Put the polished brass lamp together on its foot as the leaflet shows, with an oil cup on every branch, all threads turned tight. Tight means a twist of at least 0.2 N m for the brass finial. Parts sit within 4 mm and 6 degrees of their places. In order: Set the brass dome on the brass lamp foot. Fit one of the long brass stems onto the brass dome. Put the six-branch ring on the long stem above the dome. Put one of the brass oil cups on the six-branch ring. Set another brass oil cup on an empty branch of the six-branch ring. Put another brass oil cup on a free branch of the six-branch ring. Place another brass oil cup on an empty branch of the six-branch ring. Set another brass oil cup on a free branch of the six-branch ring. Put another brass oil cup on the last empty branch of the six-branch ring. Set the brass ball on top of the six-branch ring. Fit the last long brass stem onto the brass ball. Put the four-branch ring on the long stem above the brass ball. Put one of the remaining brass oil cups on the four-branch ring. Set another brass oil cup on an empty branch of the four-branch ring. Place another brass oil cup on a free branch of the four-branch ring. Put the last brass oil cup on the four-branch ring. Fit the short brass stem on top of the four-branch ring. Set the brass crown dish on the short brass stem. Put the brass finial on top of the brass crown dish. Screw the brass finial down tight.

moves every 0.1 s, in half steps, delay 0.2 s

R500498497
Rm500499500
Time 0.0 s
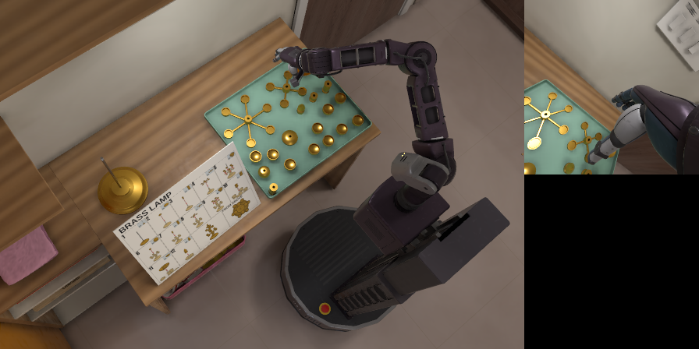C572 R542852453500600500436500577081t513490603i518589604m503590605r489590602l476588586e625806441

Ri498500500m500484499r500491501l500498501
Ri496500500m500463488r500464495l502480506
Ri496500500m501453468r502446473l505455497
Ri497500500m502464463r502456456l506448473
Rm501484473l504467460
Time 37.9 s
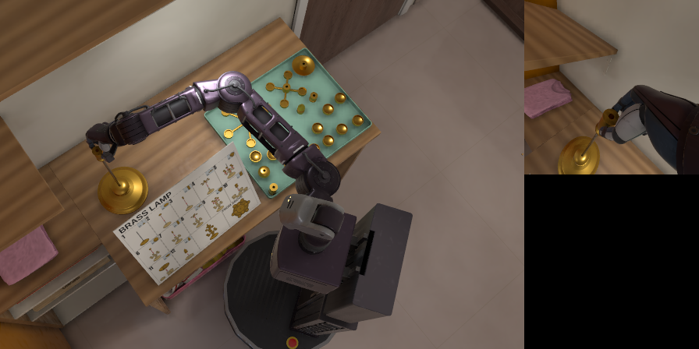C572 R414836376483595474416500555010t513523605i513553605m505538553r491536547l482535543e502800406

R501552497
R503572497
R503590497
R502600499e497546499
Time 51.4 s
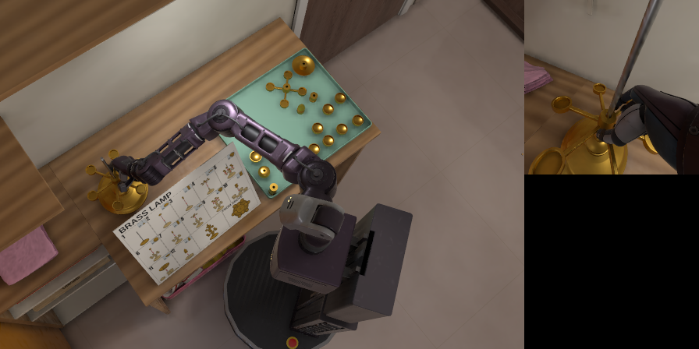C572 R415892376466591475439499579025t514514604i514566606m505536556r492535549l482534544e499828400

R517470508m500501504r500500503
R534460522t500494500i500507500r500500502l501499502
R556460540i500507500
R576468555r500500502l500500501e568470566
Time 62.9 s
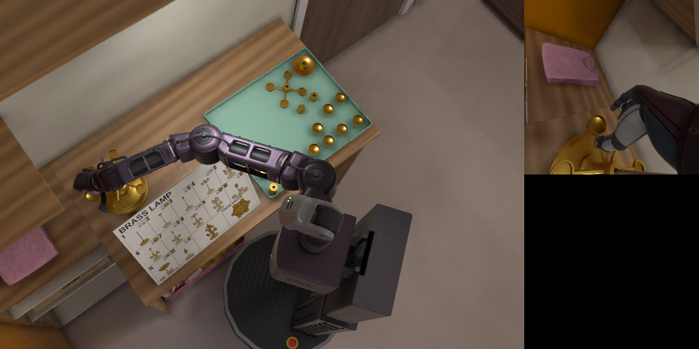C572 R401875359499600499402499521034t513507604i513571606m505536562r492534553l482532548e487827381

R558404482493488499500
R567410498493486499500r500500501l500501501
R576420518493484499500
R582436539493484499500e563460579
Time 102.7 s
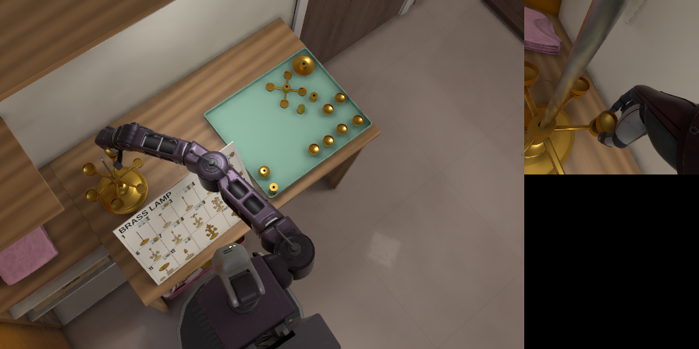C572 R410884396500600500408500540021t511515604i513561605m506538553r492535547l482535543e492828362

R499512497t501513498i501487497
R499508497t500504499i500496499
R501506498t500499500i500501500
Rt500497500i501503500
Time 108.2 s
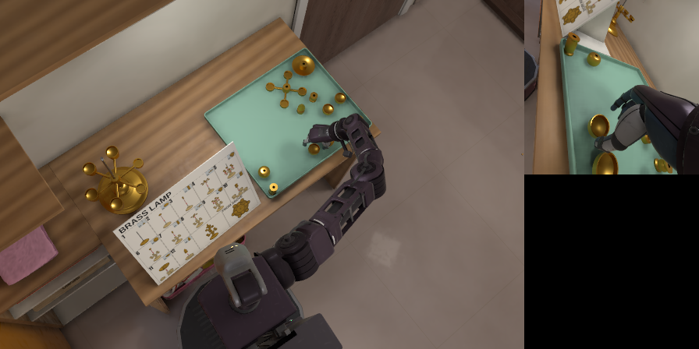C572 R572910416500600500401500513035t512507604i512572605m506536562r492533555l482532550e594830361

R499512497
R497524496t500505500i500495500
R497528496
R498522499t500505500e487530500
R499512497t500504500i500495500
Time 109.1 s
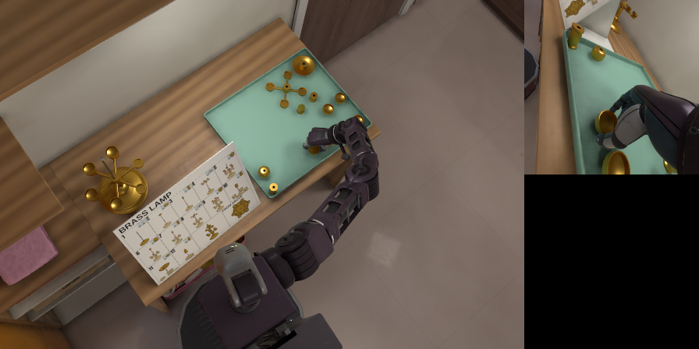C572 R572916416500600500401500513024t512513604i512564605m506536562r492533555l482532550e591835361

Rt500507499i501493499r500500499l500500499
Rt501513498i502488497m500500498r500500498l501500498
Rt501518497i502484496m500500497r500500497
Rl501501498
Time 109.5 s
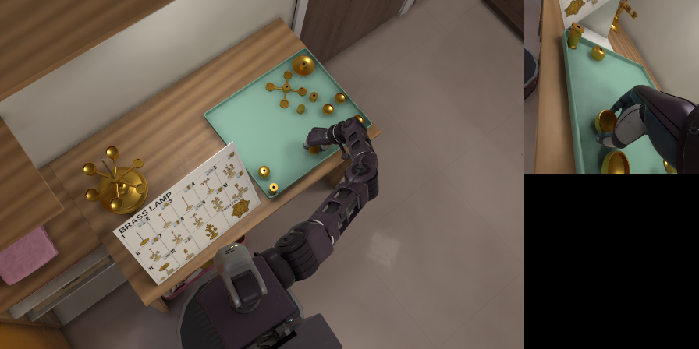C572 R572916416500600500401500513022t513515604i512561605m506536561r492533555l482532549e591836361

R499484497t501518496i502484496m500500497r500500498l501500498
R498460499m500500497r500500498
R485440500500498500500r500500498l500500498
R463432498500492500500i502483496m500500497r500500498l500500498
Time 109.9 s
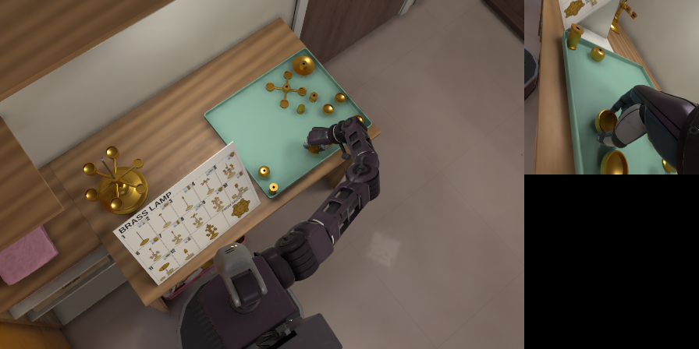C572 R572913416500600500401500513021t513515604i512561605m506537557r492533552l483533547e593833361

R436438501500486500500
R410450504500482500500m500500498r500500498l500500498
R394456506500480500500
R389458506499478502500m500501498l500501499
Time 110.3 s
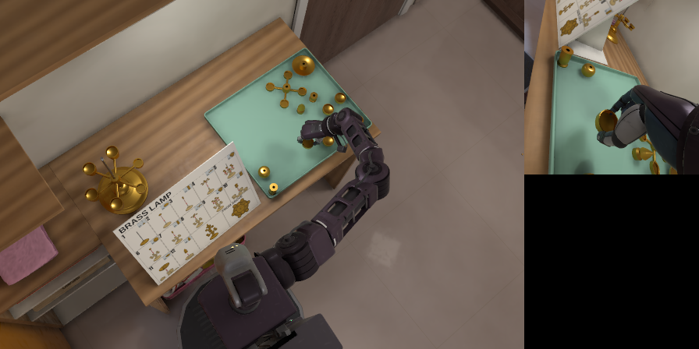C572 R563902416500600500400500506021t513516604i512561605m506537555r492533550l483533545e595827360

R390458504499478502500
R390458504500478500500r499501499l500501499
R390458504500478500500e447504537
R389460506500478500500
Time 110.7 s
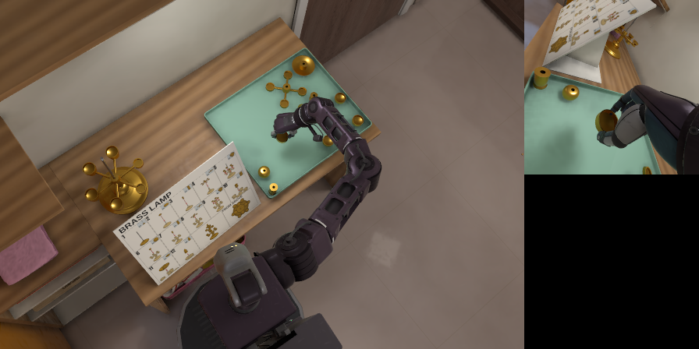C572 R540893417500600500400500490021t513516604i512561605m506537553r492533549l482534544e590827365

R390460504500478500500
R389460501500478500500r500501499l500501500
R390460495502478501500
R389464488502478501500
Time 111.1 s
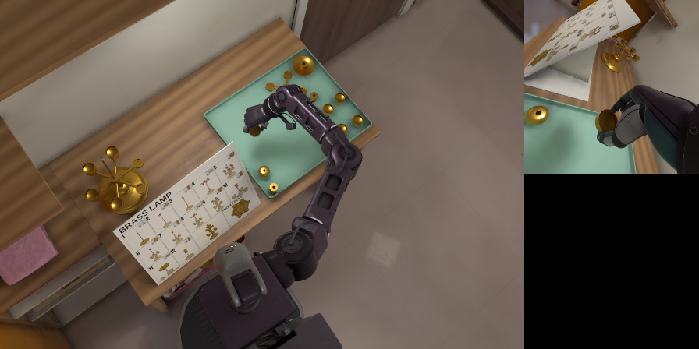C572 R517885418500600500403500474021t513516604i512561605m506538553r491534548l482534543e577829373

R391468478500476500500e421494527
R394472468500476500500e423490524
R394478457502474501500e427484519
R397484446502474501500e429488515
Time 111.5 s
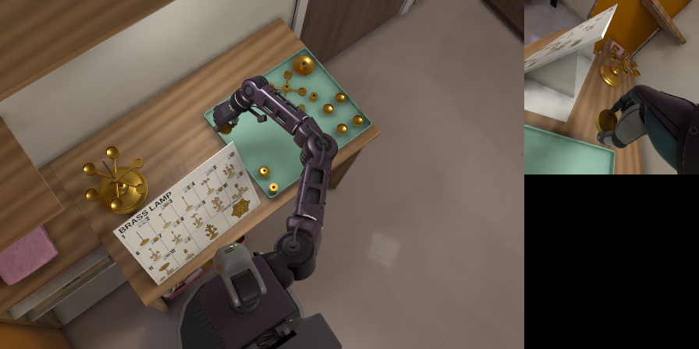C572 R494878415500600500409500458021t513516604i512561605m506538553r491535547l482535543e561829379

R403488437500476500500e434494509
R407492430499476502500e437502504
R411494425499476502500e436504501
R412496424500476500500e432492499
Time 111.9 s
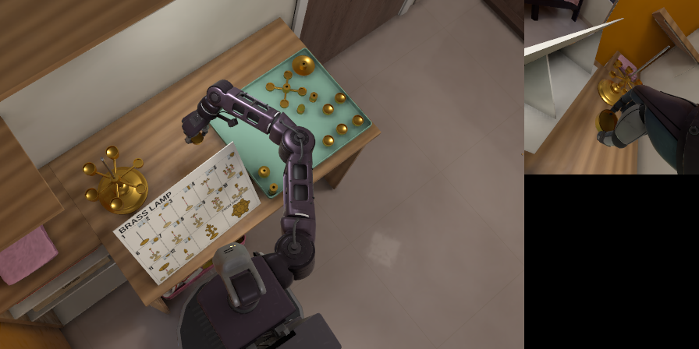C572 R473876404500600500418500442021t513516604i512561605m506538553r491535547l482535543e546826382

R413498422502476501500e427492497
R413498422502476501500e423496490
R413498422500474500500e415500483
R412498424499474502500e410504476
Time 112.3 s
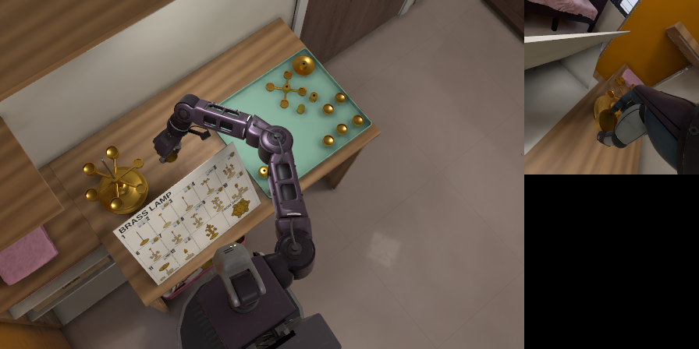C572 R455875388500600500430500429021t513516604i512561605m506538553r491535547l482535543e531825381

R420506430499478502500e416504472
R435518441500482500500e428506469
R457530460502488501500e447506475
R479540479e472512485
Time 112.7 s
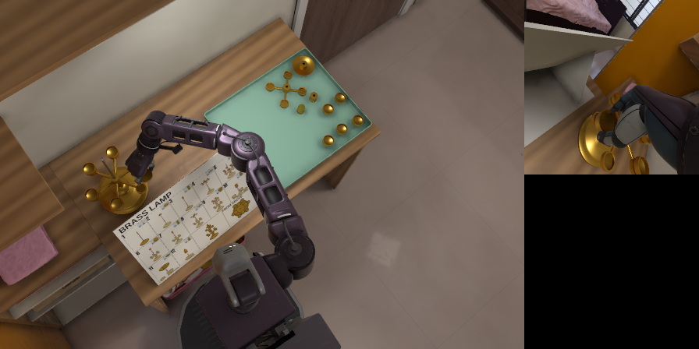C572 R436877371500600500444500417021t513516604i512561605m506538553r491535547l482535543e510826374

R494534493e488512492
R499518497500500500500
R501502498
hold
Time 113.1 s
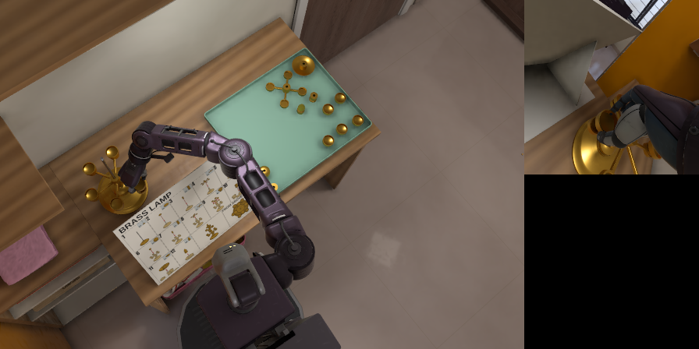C572 R433884369500600500446500416021t513516604i512561605m506538553r491535547l482535543e506828372

hold
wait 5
R502500496
hold
Rt500517497r500501500
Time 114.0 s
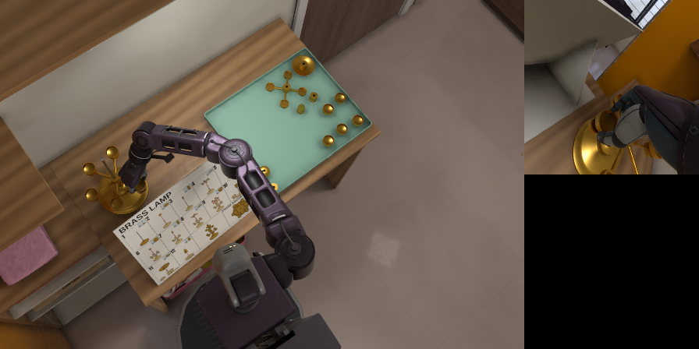C572 R434883369500600500446500416021t513516604i512561605m506538553r491535547l482535543e506828372

R499498497
hold
R500502496
R501506494
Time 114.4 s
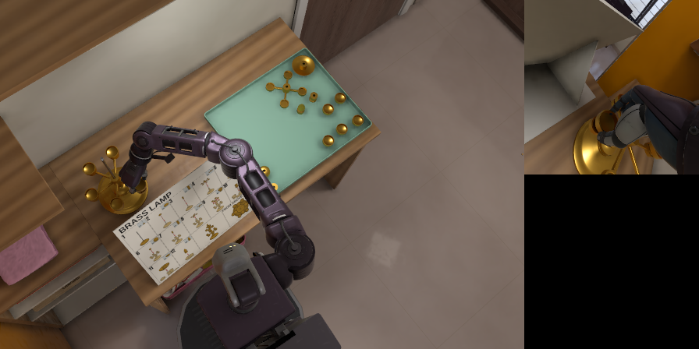C572 R434884369500600500446500416021t512516605i512561605m506538553r492535547l482535543e506828372

R501510494
R500512496
R499514497
R499514497t501513497i502487497
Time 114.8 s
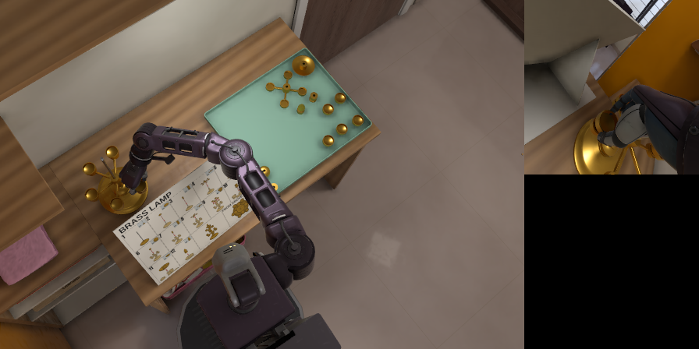C572 R434885368500600500446500416021t511515605i512561605m506538553r492536547l482535543e506829372

R499510497t501504499i501496499
R499506497t500499500i500501500
Rt500497500i500503500
Rt500495500i500505500
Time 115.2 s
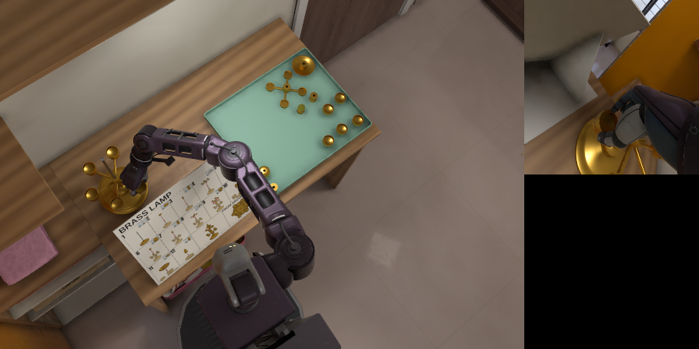C572 R434888368500600500446500416022t511515604i512561605m506538553r492536547l482535543e506831371

Rt501492500i500509500m500499504r500500501l500500501
Rt501495500i500507500m500498506r500498505l500498505
Rt501498500i500504500m500498506r500499504l500499504
Rm500500505l500499502
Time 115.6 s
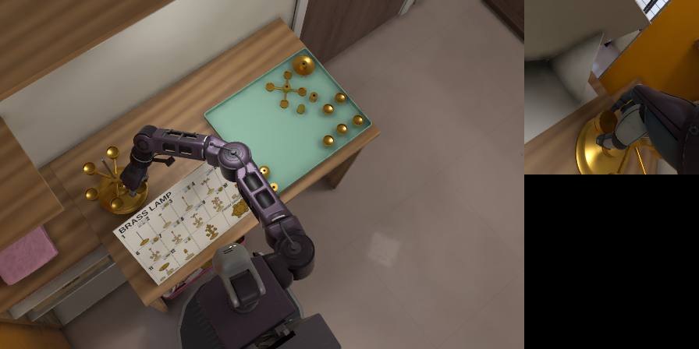C572 R434888368500600500446500416030t512510605i512567605m506537553r492536547l482535543e505831371

R503486499m499501504r500500502l501499502
R504466500500502500500l501499502
R517456510500508500500t500499500i500501500l501499502
R538464527500520500500m500500501r500500502
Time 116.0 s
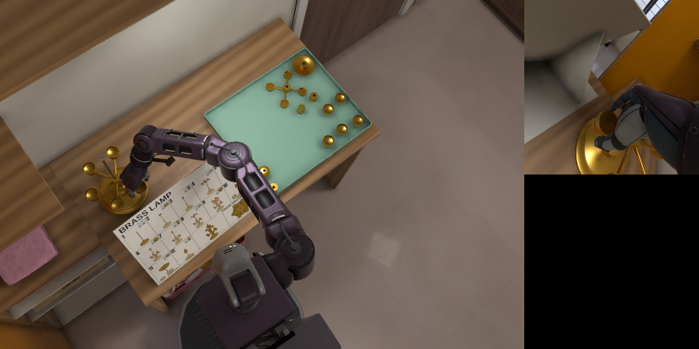C572 R434886368500600500446500416033t512508604i512571605m505536561r492534552l482533548e507829372

R558474545500530500500l500500501e580480537
R570480553498536499500r500500502e595480533
R576480555498538499500e596484527
R578482556500540500500e596482521
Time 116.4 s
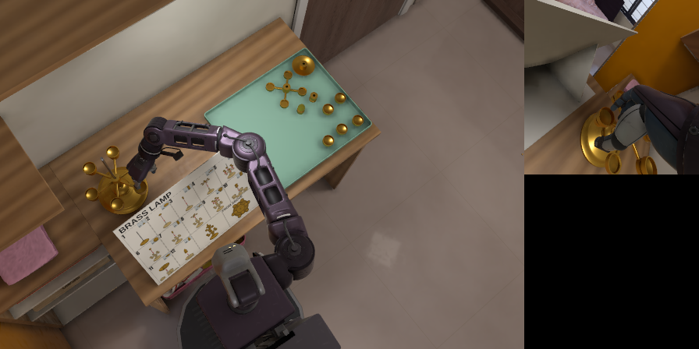C572 R441880374500600501436500423034t512507604i512572605m505536562r492534554l482532549e517826377

R577482558500540500500
R575482557500538500500
R575480557500540500500
R575482557498540499500
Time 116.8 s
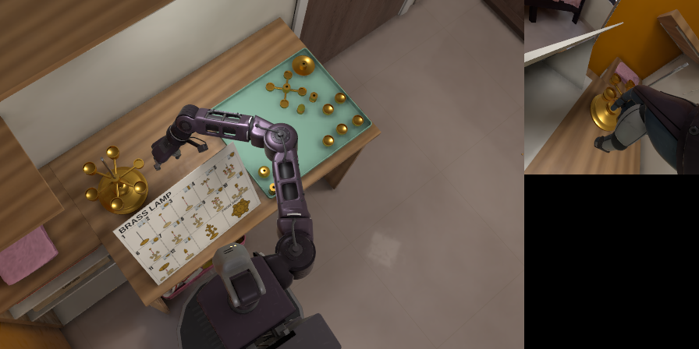C572 R457876387500600500417500445034t512507604i512572605m505536562r492534555l482532550e537822382

R575482557498540499500
R577482558501538498500e569482490
R575482557501538498500e566476487
R575482557500540500500
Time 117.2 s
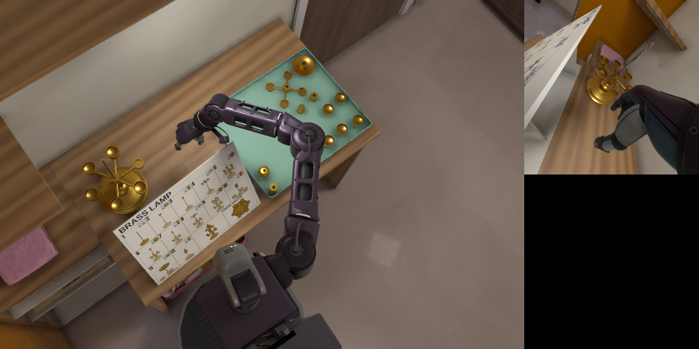C572 R473873400499600499404499471034t512507604i512572605m505536562r492534555l482532550e554820382

R576482555500540500500
R578484554501540498500
R576488549501540498500
R576494544500540500500
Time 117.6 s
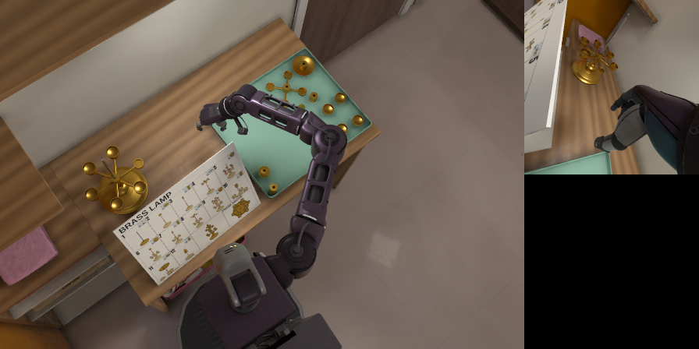C572 R489869412500600500400500499034t512507604i512572605m505536562r492534555l482532550e567816379

R577500538500538500500
R578506532501538498500
R581510525503540499500
R582516518500540500500
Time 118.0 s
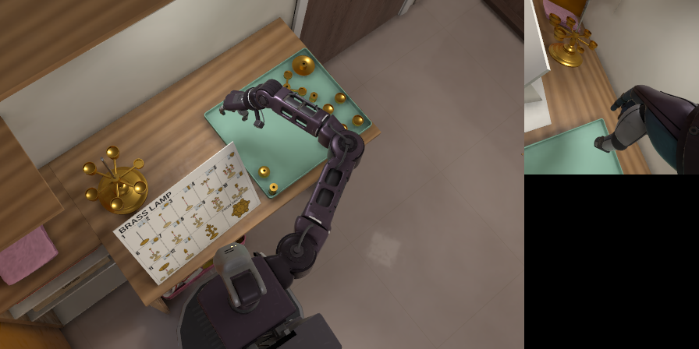C572 R505868422500600499404500528034t512507604i512572605m505536562r492534555l482532550e577815375

R583522512500540500500
R583530506500540500500
R584534500501538498500
R586538496501538498500
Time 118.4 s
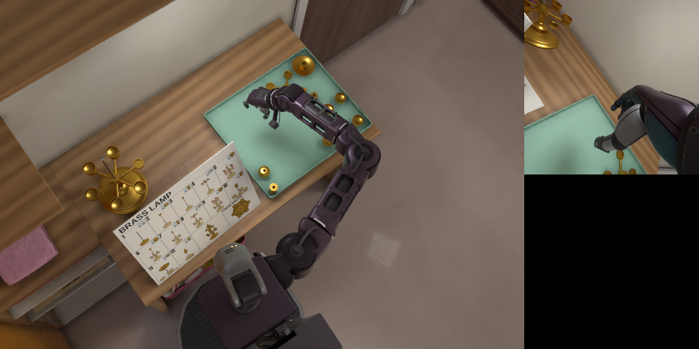C572 R523871428500600500416500554034t512507604i512572605m505536562r492534555l482532550e587815369

R586542491500540500500
R586544491500540500500
R586544491500540500500
R587544490501540498500
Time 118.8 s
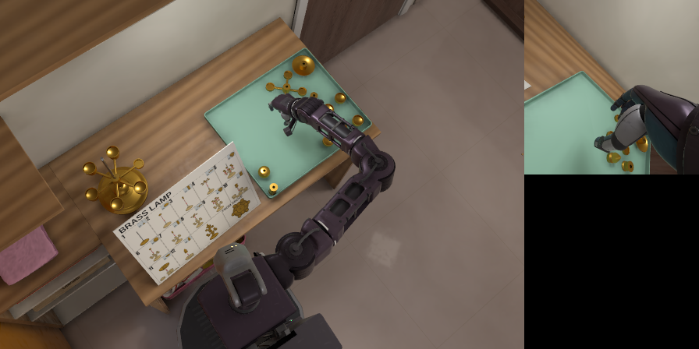C572 R541879428500600500435500576034t512507604i512572605m505536562r492534555l482532550e596815361

R587544490501540498500
R584544491500540500500
R586544491500540500500
R586546491500540500500
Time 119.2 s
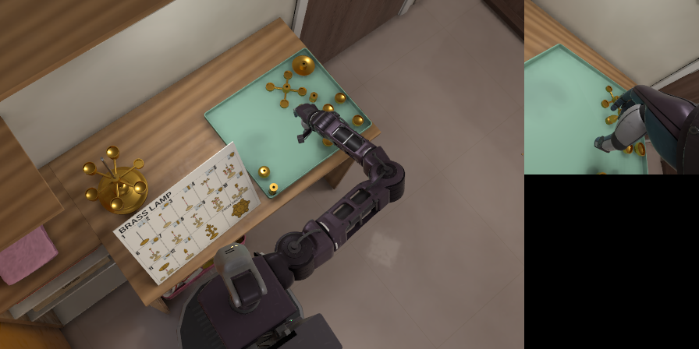C572 R559889426500600500459500591034t512507604i512572605m505536562r492534555l482532550e602815355

R581550492501538498500
R575558491501536498500
R554558494500526500500
R526552497500512500500
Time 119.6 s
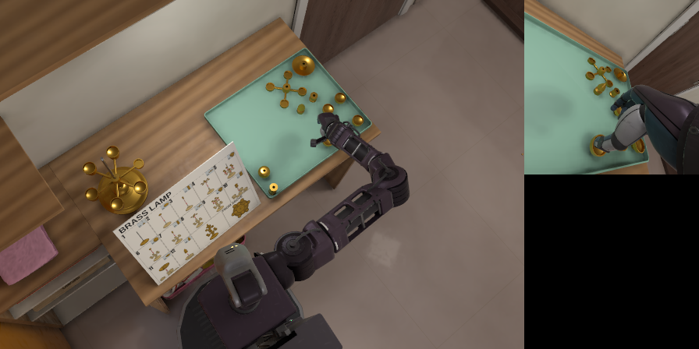C572 R577899425500600500487500599034t512507604i512572605m505536562r492534555l482532550e604815353

R508536497
R499516497
hold
R496498498500502500500
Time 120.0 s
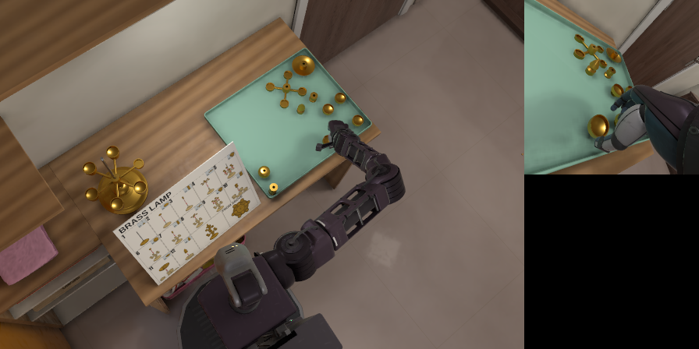C572 R585910424500600500498500600034t512507604i512572605m505536562r492534555l482532550e601819355

hold
hold
hold
hold
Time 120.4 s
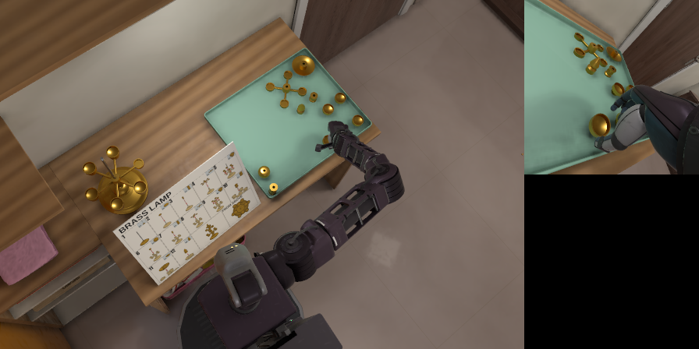C572 R585910424500600500499500600034t512507604i512572605m505536562r492534555l482532550e601819356

R497512501
R499526502t500505500i500495500
R499528502
R498522499i500495500
R499512497t500504500i500495500
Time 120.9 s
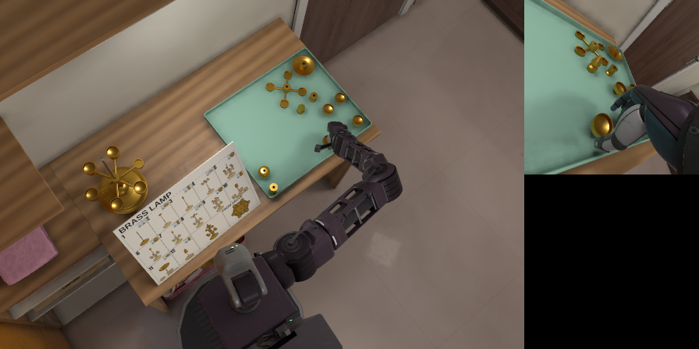C572 R585914424499600500499500600031t512509605i512569605m505536562r492534555l482532550e599821357

R499504497t500504500i500495500
Rt500504500i500495500
Rt500504500i500495500
Rt500499500i500495500
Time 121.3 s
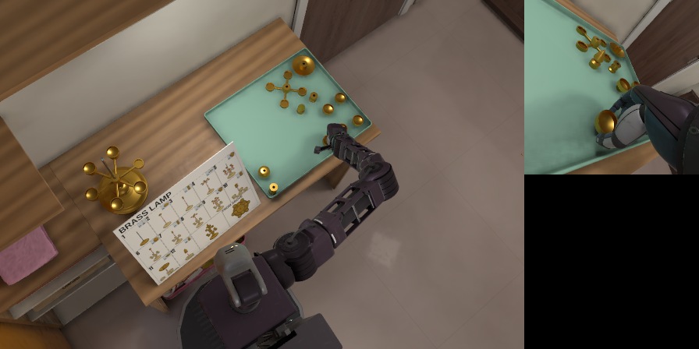C572 R585916424500600500499500600024t512513605i512564605m505536562r492534555l482532550e598823358

Rt501505499i501494499
Rt501512498i502489498m500500498r500500498l500501498
Rt501519496i502485496m500500497l501500498
Rr500500497l501500498
R498486499i502483495m500500497l501500498
R498462499i502483496m500500497r500500498
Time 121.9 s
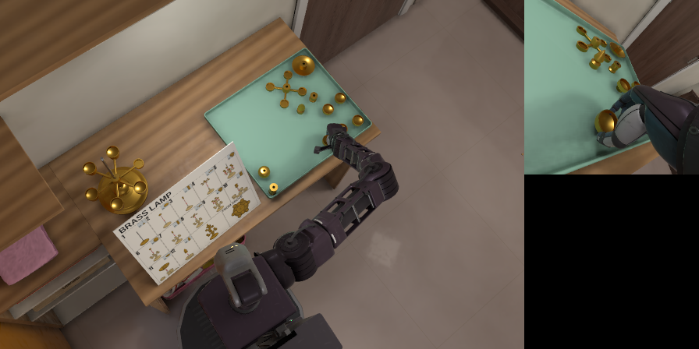C572 R585916424500600500499500600021t513515604i513561605m505536561r492534554l482533548e598823358

R487442499501496498500t502517497r500500498l500500498
R465432499500490500500m500500497r500500498l500500498
R439436503500482500500
R413446506500474500500m500500498r500500498l500501498
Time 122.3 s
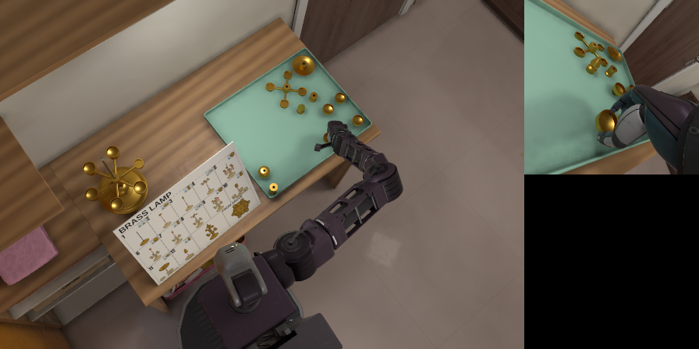C572 R584910425500600500498500600021t512515604i513561605m505536557r492534551l483533546e601819356

R397452507500470500500m500500498r500500498
R393454507500470500500
R393456507500468500500
R393456507500468500500m500501499r500501499l500501499
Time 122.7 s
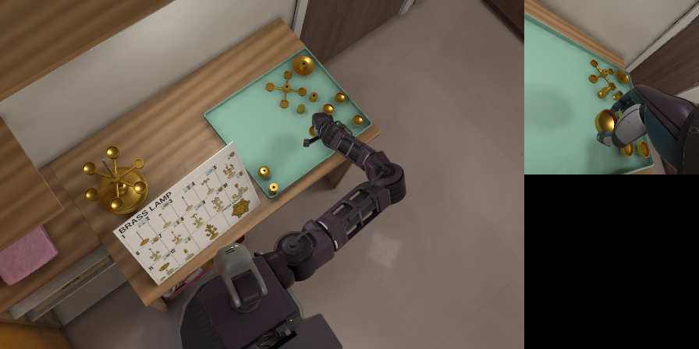C572 R568898426500600500482500598020t513516605i513561605m505536555r492534549l482534544e602816355

R391456507499468502500
R393454507500470500500
R393454507500470500500
R393458503500468500500r499501499e455494541
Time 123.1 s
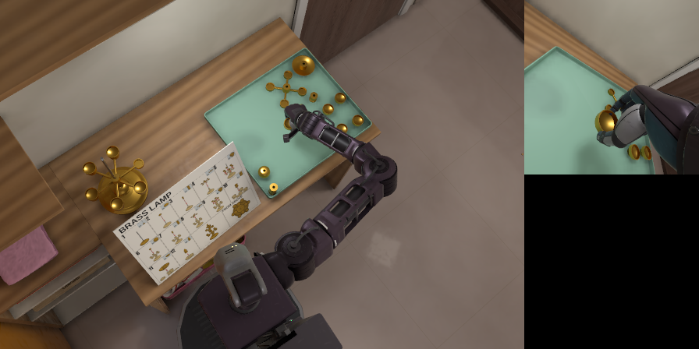C572 R546889427500600500460500592021t513516605i513561605m505537553r492535548l482535543e597817361

R393462498499468502500e451496539
R391464493500468500500e446498539
R391472482500468500500
R389476477502468501500
